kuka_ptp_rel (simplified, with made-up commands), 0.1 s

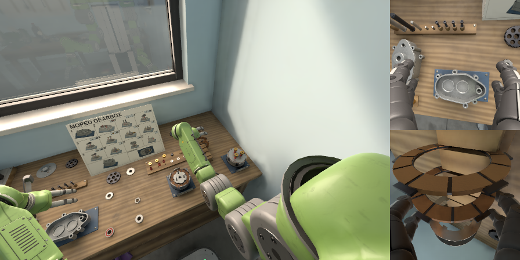R joints -3 15 27 58 122 93 60, 669 -292 64, 38 -47 -80, 0 86 -51, 114, tips 18 -66 147, 18 65 147, -18 65 147, -18 -65 147. L joints 26 -27 80 65 146 113 -152, 512 393 165, 40 15 -91, 3 -99 -15, 126, tips 18 74 147, 18 -74 147, -18 -74 147, -18 74 147. Torso joints 784. Base. Camera 107 -33 772, 63 -28 -72, -41 -91 0

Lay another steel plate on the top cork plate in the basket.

R: GRIP(114.7)
